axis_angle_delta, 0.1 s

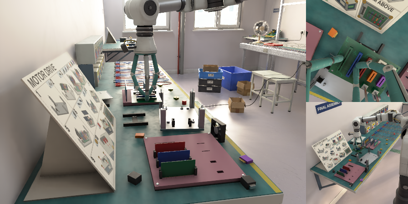R 565 -390 110, 1 0 -100, -16 -99 0, 22, tips 0 -43 200, 4 0 198, -5 0 198. Base. Camera 762 423 361, -25 -91 -32, -96 27 -1

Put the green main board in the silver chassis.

position: -5.8 0.9 1.8; rotation: 0.12 0.15 -0.98 3.1; gripper: 2.0; thumb: 0.0 0.9 -0.1; index: -0.8 -0.6 -0.4; middle: 0.7 -0.7 -0.4
base: 0.0 0.0 0.0
